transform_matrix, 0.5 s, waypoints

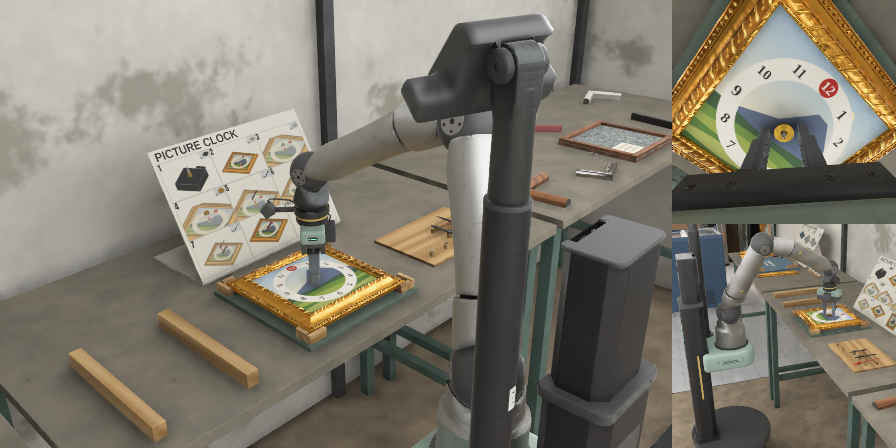R 514 -86 46, 0 0 -100, 73 -68 0, 33. Base. Camera -457 782 764, 65 -63 -42, -70 -71 -3
matrix: 0.679 0.734 -0.001 0.514 0.734 -0.679 0.002 -0.086 0.000 -0.002 -1.000 0.046; gripper: 0.033
base: 0.000 0.000 0.000

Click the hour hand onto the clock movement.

matrix: 0.718 0.694 0.050 0.508 0.694 -0.719 0.020 -0.132 0.049 0.021 -0.999 0.084
